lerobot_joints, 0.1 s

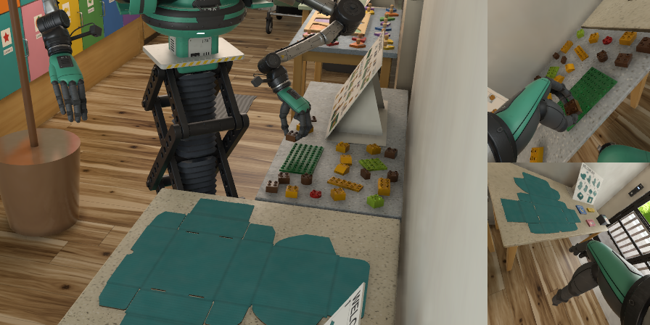R joints 16 138 -53 129 -24 5 141, 329 -460 241, 0 0 -100, 100 0 0, 96, tips 15 -12 123, 21 106 124, 4 106 125, -13 107 122, -28 104 102. L joints 61 54 -101 130 17 -92 119, 348 169 68, 1 -2 -100, -85 -53 1, 26, tips 15 -25 124, 23 -66 125, 6 -66 125, -10 -43 56, -22 -41 51. Torso joints 312. Base. Camera 1891 -763 843, -81 40 -44, 44 90 2
{"right_j1.pos": 15.7, "right_j2.pos": 138.3, "right_j3.pos": -52.7, "right_j4.pos": 128.5, "right_j5.pos": -24.0, "right_j6.pos": 4.6, "right_j7.pos": 140.9, "right_grip.pos": 100, "right_thumb_x.pos": 14.9, "right_thumb_y.pos": -12.0, "right_thumb_z.pos": 123.1, "right_index_x.pos": 21.1, "right_index_y.pos": 105.6, "right_index_z.pos": 124.2, "right_middle_x.pos": 3.9, "right_middle_y.pos": 106.3, "right_middle_z.pos": 125.3, "right_ring_x.pos": -12.6, "right_ring_y.pos": 106.7, "right_ring_z.pos": 121.6, "right_little_x.pos": -28.2, "right_little_y.pos": 104.4, "right_little_z.pos": 102.2, "left_j1.pos": 60.6, "left_j2.pos": 53.6, "left_j3.pos": -100.6, "left_j4.pos": 129.6, "left_j5.pos": 17.0, "left_j6.pos": -92.0, "left_j7.pos": 119.2, "left_grip.pos": 27, "left_thumb_x.pos": 15.2, "left_thumb_y.pos": -25.2, "left_thumb_z.pos": 124.1, "left_index_x.pos": 23.3, "left_index_y.pos": -65.9, "left_index_z.pos": 125.2, "left_middle_x.pos": 5.6, "left_middle_y.pos": -65.8, "left_middle_z.pos": 125.2, "left_ring_x.pos": -10.0, "left_ring_y.pos": -43.0, "left_ring_z.pos": 56.0, "left_little_x.pos": -22.0, "left_little_y.pos": -41.4, "left_little_z.pos": 50.9, "t1.pos": 311.8, "forward.pos": 0.0, "left.pos": 0.0, "turn_left.pos": 0.0}

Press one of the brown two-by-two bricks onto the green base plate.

{"right_j1.pos": 15.8, "right_j2.pos": 138.4, "right_j3.pos": -52.7, "right_j4.pos": 128.6, "right_j5.pos": -24.0, "right_j6.pos": 4.7, "right_j7.pos": 140.9, "right_grip.pos": 100, "right_thumb_x.pos": 14.9, "right_thumb_y.pos": -12.0, "right_thumb_z.pos": 123.1, "right_index_x.pos": 21.1, "right_index_y.pos": 105.6, "right_index_z.pos": 124.2, "right_middle_x.pos": 3.9, "right_middle_y.pos": 106.3, "right_middle_z.pos": 125.3, "right_ring_x.pos": -12.6, "right_ring_y.pos": 106.7, "right_ring_z.pos": 121.6, "right_little_x.pos": -28.2, "right_little_y.pos": 104.3, "right_little_z.pos": 102.2, "left_j1.pos": 59.6, "left_j2.pos": 58.4, "left_j3.pos": -98.5, "left_j4.pos": 129.8, "left_j5.pos": 20.2, "left_j6.pos": -93.8, "left_j7.pos": 124.7, "left_grip.pos": 11, "left_thumb_x.pos": 17.9, "left_thumb_y.pos": -55.1, "left_thumb_z.pos": 114.0, "left_index_x.pos": 21.6, "left_index_y.pos": -51.5, "left_index_z.pos": 120.5, "left_middle_x.pos": 5.2, "left_middle_y.pos": -51.6, "left_middle_z.pos": 119.7, "left_ring_x.pos": -10.2, "left_ring_y.pos": -42.4, "left_ring_z.pos": 55.8, "left_little_x.pos": -21.3, "left_little_y.pos": -40.6, "left_little_z.pos": 51.6, "t1.pos": 310.9, "forward.pos": 0.0, "left.pos": 0.0, "turn_left.pos": 0.0}
